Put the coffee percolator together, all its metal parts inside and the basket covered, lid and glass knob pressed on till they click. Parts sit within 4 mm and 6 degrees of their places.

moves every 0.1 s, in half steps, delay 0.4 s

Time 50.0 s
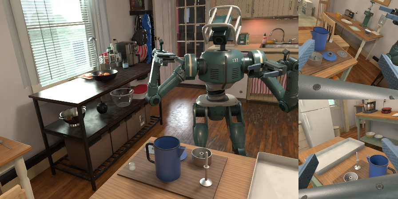C519 R529550541528506404405486472110e502621601 L634567524403506477476490597110e705631563

hold
B503497500
B510491500
B519483500
B527476499
B531472499
B531472500
B527476500
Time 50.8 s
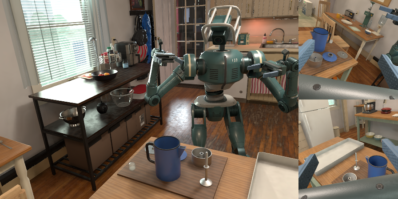C519 R527550539528506404405486472110e501621599 L631567521403506477476490597110e703631561

B520482500
B511491500
hold
hold
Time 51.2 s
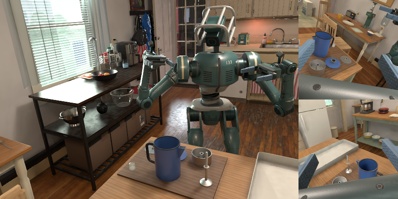C519 R513550527528507404405486472110e488621588 L618567509403507477476490597110e691631550

hold
hold
hold
hold
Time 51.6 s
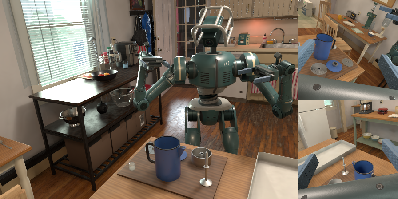C519 R510550523528506404405486472110e483621582 L614567505403506477476490597110e685631544

R512510477506502499460
R523524450513504499460
R534536430515506500460
R540544418516508501460
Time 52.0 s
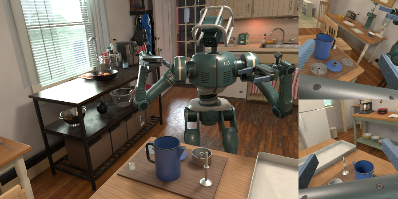C519 R510550523528506404405486472110e483621583 L614567505403506477476490597110e686631545

R542550413518508501460
R542554413520508500460e502476460
R543556415522508501464e512480444
R543556415522508501500e525484434
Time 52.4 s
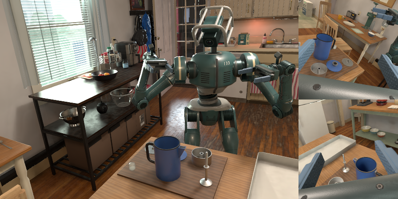C519 R515556511524515404404489474083e481619582 L614567505403506477476490597110e686631545

R542556417524510500500e536492429
R542558417524510500500
R543560417524510500500
R542562417524510500500
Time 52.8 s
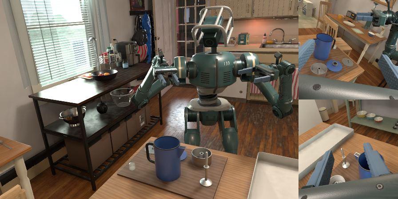C519 R524568492518530406403493479047e481613574 L614567505403507477476490597110e686631544

R540562418524510500500
R541562420524510500500
R542562419524510500500
R541562422522508501500
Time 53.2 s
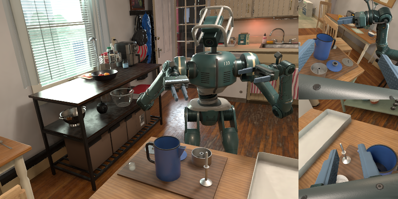C519 R532581474511547412401496485034e490612559 L614567505403506477476490597110e686631545

R541564422522508499500
R540564425522508499500
R537562432520508500500e557472461
R532556444518508501500e549466467
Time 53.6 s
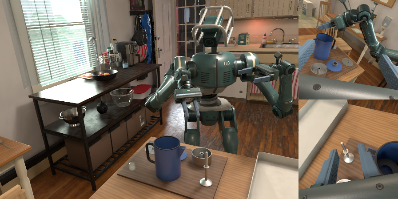C519 R541595456505562422400499492034e503610546 L614567505403507477476490597110e686631545

R521546460515506500500e537466475
R513534476513504501500e523470483
R506520489509504500500e510482493
hold
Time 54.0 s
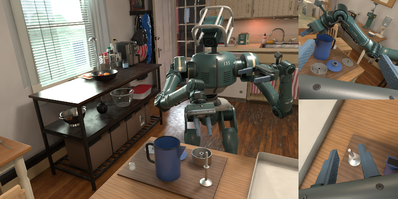C519 R548609440501574432400500499034e516605537 L614567505403506477476490597110e686631545

hold
hold
R493518499
R486536498
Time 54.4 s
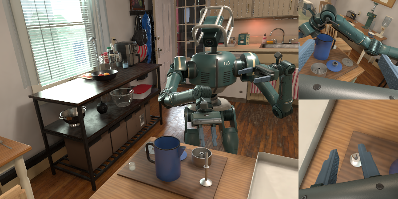C519 R550615436498579439400499502034e522599533 L614567505403506477476490597110e686631545

R488546499
R496546500499500498487
R500538500
R500528500
R500514500
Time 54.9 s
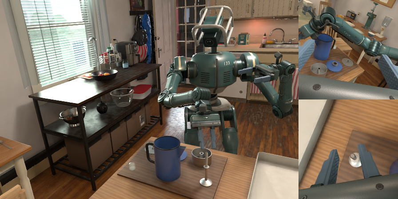C519 R549618436498579439400500502034e521600533 L614567505403506477476490597110e686631545

hold
hold
R500500500500500500479
hold
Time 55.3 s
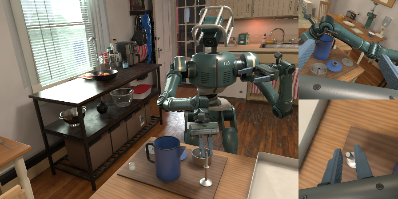C519 R548627436499579438400500502021e520605535 L614567505403506477476490597110e686631545

hold
hold
R500496500
R500476500
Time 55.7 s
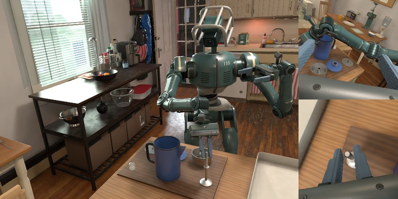C519 R548627436499579438400500502015e520605535 L614567505403506477476490597110e686631545

R498450501500502500500
R496420502501506502500
R495400502501506502500
R491392504500506500500
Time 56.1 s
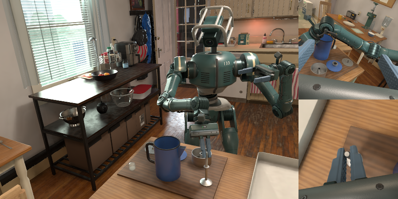C519 R548627436499579438400500502009e520605535 L614567505403506477476490597110e686631545

R483394506500506500500
R474394510500508500500e503448492
R464400517500508500500
R444418527500508500500
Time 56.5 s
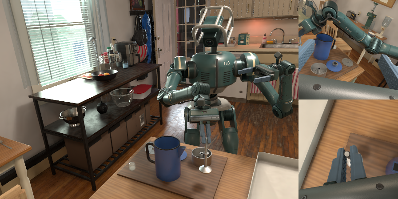C519 R548608436497579439400500505009e521597532 L614567505403506477476490597110e686631545

R424438537500508500500
R410468543500508500500
R406492545500506500500
R413510542500506500500
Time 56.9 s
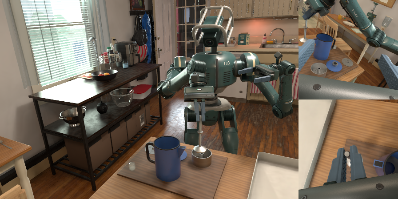C519 R541586439493579439401500511009e521585530 L614567505403506477476490597110e686631545

R424518537501506502500
R442518526501506502500
R460512518
R480508509
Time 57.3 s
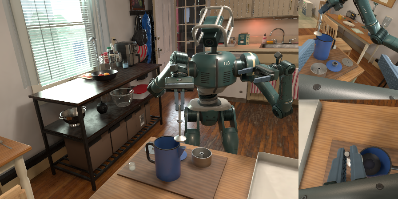C519 R522580449490579439401500516009e508584535 L614567505403506477476490597110e686631545

hold
R500500500
hold
R500502500
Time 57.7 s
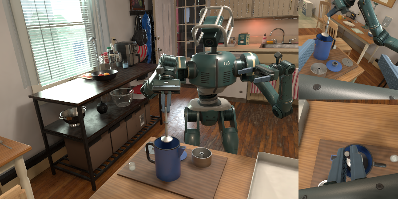C519 R511584454488579439402500519009e499588542 L614567505403506477476490597110e686631545

R503514501499502498500
R503532503
R503556503501500497500e495540513
R501572502
R500584500
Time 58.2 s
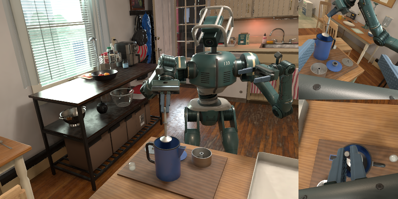C519 R511584455488579439402500520009e498588542 L614567505403506477476490597110e686631545

R500588500
R500584500
R501576502
R501566502
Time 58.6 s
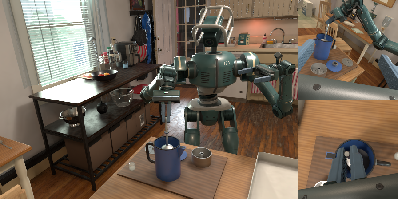C519 R511597455489579440402501520009e497595545 L614567505403506477476490597110e686631545

R500556500
R500542500
R500532500
R500516500499500498500
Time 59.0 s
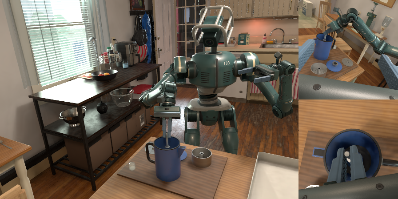C519 R511615455488579440402501520009e495604550 L614567505403506477476490597110e686631545

hold
hold
hold
hold
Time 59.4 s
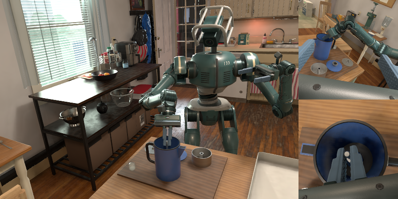C519 R511623455488579440402501520009e494609553 L614567505403506477476490597110e686631545

hold
R500506500501500502500
R497510499
R497514499
R500512500
R500508500
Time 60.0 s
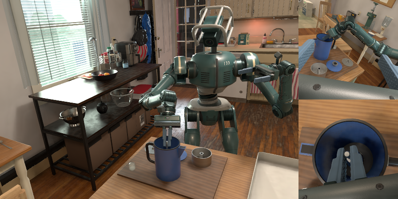C519 R511623455489579440402501520009e494609553 L614567505403506477476490597110e686631545

hold
hold
R500502500500500500517
hold
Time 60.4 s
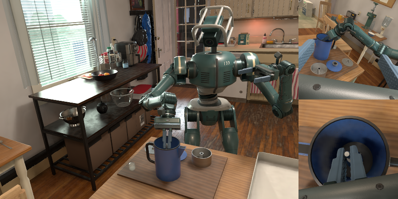C519 R511626455488579440402500520009e494610554 L614567505403506477476490597110e686631545

hold
hold
hold
hold
hold
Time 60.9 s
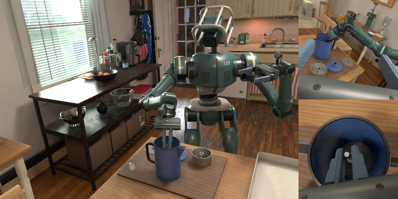C519 R511626455488579440402501520017e494610554 L614567505403506477476490597110e686631545

hold
R500484500
R500470500
R500458500
R503452501500500500510
R521446508500496500500
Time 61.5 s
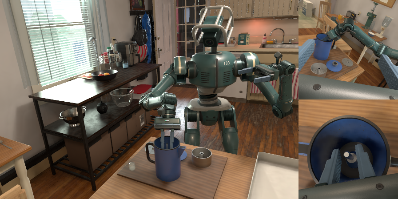C519 R511626455488579440402500520026e494610554 L614567505403506477476490597110e686631545

R544446520501494502500
R566464529503492501500e514500487
R582490535502492499500e521514488
R587514537502490499500
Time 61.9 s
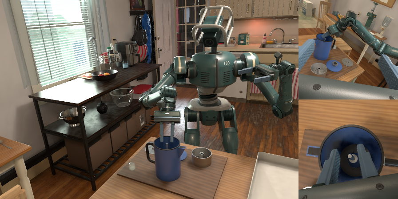C519 R511617455488579440402501520035e494607552 L614567505403506477476490597110e686631545

R583532537503488501500
R577548535504488500500
R571562531504488498500
R563570526502488499500
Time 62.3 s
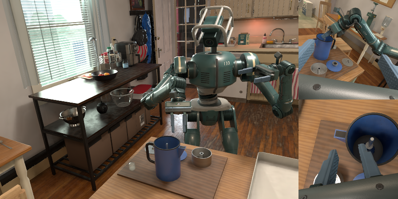C519 R527611461492579440401500514036e497606549 L614567505403506477476490597110e686631545

R554576522502488499500
R541572517504490498500
R528564514504490498500
R517550508503492501500
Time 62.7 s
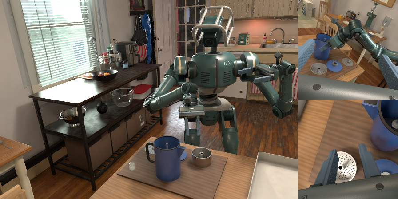C519 R543622468497581441400500505036e501612549 L614567505403506477476490597110e686631545

R509538505501494502500
R505520502500496500500
hold
hold
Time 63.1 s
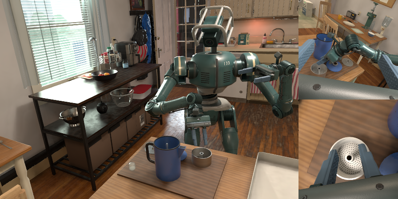C519 R551637472502582443400500497036e503619553 L614567505403506477476490597110e686631545

hold
R499516498
R501532497
R502538499
R503534501500500500493
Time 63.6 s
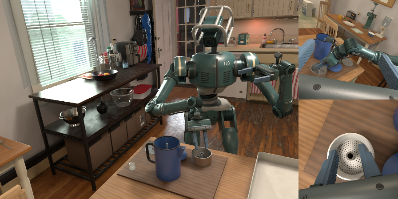C519 R552641472503582443400500495036e503621554 L614567505403506477476490597110e686631545

R501526502
R500518500
R500510500
R500504500
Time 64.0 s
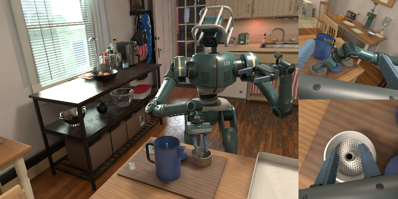C519 R552646472503582443400500495036e503623556 L614567505403506477476490597110e686631545

hold
R500500500500500500471
hold
hold
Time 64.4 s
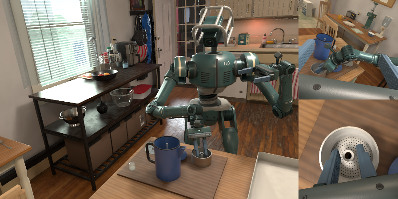C519 R552651472503582443400500495029e503625557 L614567505403506477476490597110e686631545

hold
R500496500
R498476501500502500500
R497448499500504500500
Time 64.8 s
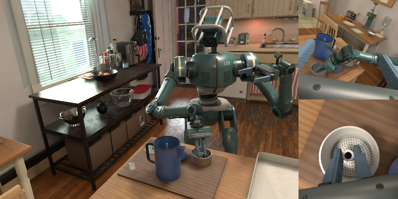C519 R552651472503582443400500495018e503625557 L614567505403506477476490597110e686631545

R495422498500506500500
R492402497500508500500
R483394492500510500500
R477394488500510500500
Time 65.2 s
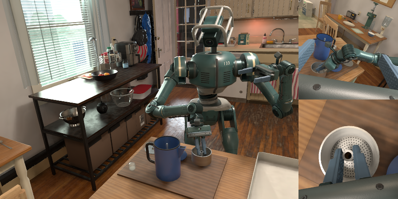C519 R552647472502582443400500496017e503624557 L614567505403506477476490597110e686631545

R465400485500510500500e490438469
R452408480501510502500e482432475
R435420473501510502500
R423436465500510500500
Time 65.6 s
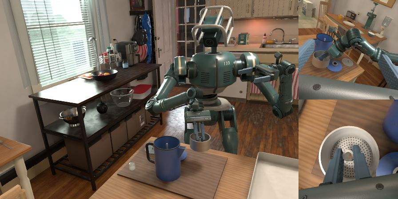C519 R550626471499582443400500502017e503616550 L614567505403506477476490597110e686631545

R409462460500510500500
R404484458500510500500
R410502462498510501500
R423512467498510501500
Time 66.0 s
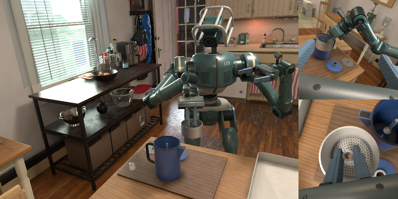C519 R538607466494582444400500509017e501603545 L614567505403506477476490597110e686631545

R442516474498508501500
R461512482500506500500
R479508492
hold
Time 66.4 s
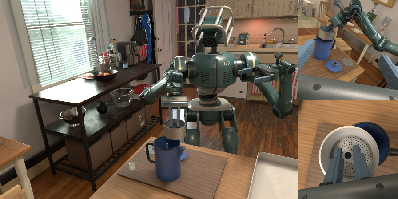C519 R518604458490582444401500517017e496598546 L614567505403506477476490597110e686631545

hold
hold
hold
hold
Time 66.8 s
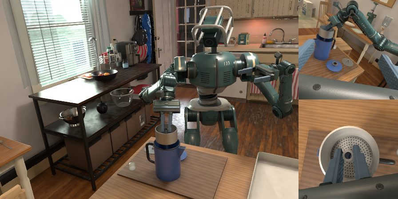C519 R511606455489582444402500520017e495598547 L614567505403506477476490597110e686631545

R503500501
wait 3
R500512500
R500524500497500499500
R500528500
R500526500
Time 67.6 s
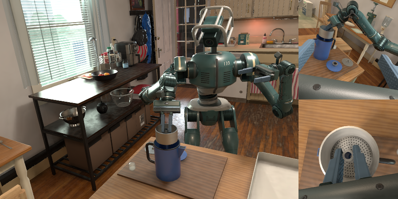C519 R511607455488582444402500520017e495598547 L614567505403506477476490597110e686631545

R500530500
R500534500
R500542500
R500550500
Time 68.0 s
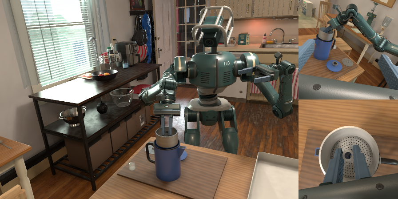C519 R511611455489582443402501520017e494600548 L614567505403506477476490597110e686631545

R500548500
R500540500
R500532500
R501524502
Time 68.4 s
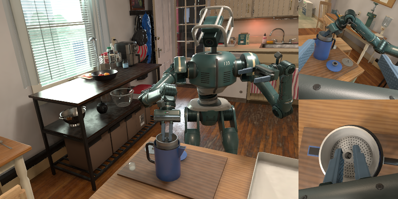C519 R511618455489582443402500520017e494603550 L614567505403506477476490597110e686631545

hold
R500502500
R500500500502500499500
hold
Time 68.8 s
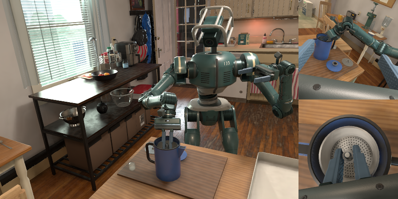C519 R511627455489582443402500520017e494607552 L614567505403506477476490597110e686631545

hold
R500500500500500500513
hold
hold
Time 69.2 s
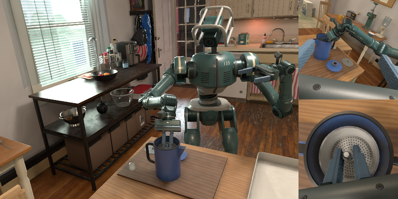C519 R511629455489582444402500520017e494608553 L614567505403506477476490597110e686631545

hold
R500498500
R500482500
R500462500
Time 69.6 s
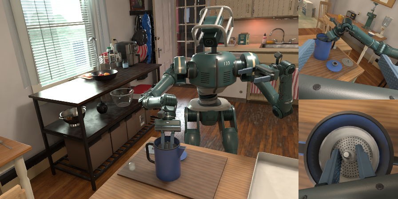C519 R511629455489582444402501520030e494608553 L614567505403506477476490597110e686631545

R500448500
R499442503500500500516e503482488
R492438526500502500500
R483444554500506500500
